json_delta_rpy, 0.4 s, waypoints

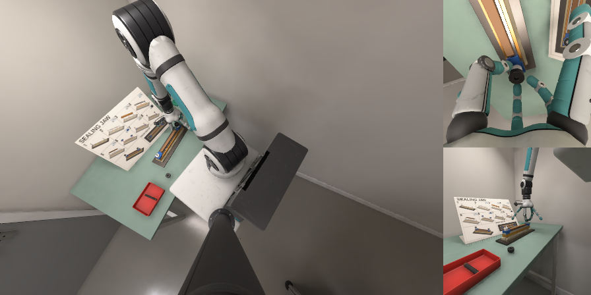R 497 -83 95, -1 0 -100, 45 -89 0, 38, tips 0 -27 146, 106 -34 135, 17 22 146, -16 22 146, -108 -35 133. Base. Camera -24 141 927, 21 -29 -93, -81 -59 0

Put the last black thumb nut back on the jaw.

{"arm": {"position": {"x": 0.2, "y": -0.1, "z": 2.1}, "grip": 0.26, "thumb": {"thumb_x": 0.0, "thumb_y": -2.8, "thumb_z": 0.5}, "index": {"index_x": 6.5, "index_y": -2.5, "index_z": -5.0}, "middle": {"middle_x": 0.7, "middle_y": 2.2, "middle_z": 0.5}, "ring": {"ring_x": -2.1, "ring_y": 1.6, "ring_z": 0.7}, "little": {"little_x": -4.6, "little_y": -1.7, "little_z": -4.3}}, "base": {"forward": 0.2, "left": -0.1, "turn_left": 0.0}}
